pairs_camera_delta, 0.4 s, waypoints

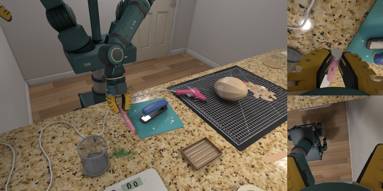R -465 -213 501, -5 79 61, -86 28 -43, 87. L -86 47 641, 11 94 34, 88 -25 41, 14. Camera 520, 5 -79 -61

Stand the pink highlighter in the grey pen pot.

R: position x=+0 y=+0 z=+0 | L: position x=-10 y=-29 z=-70 rotation rx=+4.4 ry=-26.1 rz=+5.8 grip=-4
